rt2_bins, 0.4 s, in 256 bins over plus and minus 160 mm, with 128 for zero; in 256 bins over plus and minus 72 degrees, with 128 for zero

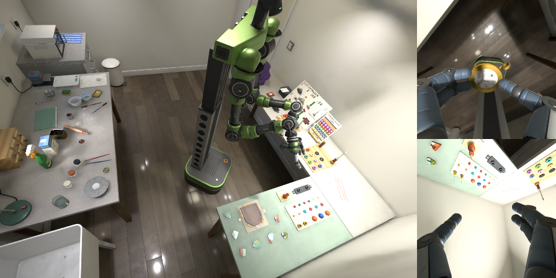R 567 -238 472, 71 0 -71, 0 100 0, 90, tips 0 -54 145, 12 53 147, -12 53 147. L 459 82 304, 0 0 -100, 0 -100 0, 41, tips 0 27 127, 12 -31 132, -12 -31 132. Base. Camera 186 -1018 1342, -15 58 -80, 90 42 14

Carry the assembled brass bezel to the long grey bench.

0 128 128 128 128 128 128 73 128 128 128 128 128 128 128 128 128 128 128 128 128 128 128 201 128 128 128 128 128 128 128 128 128 139 133 125
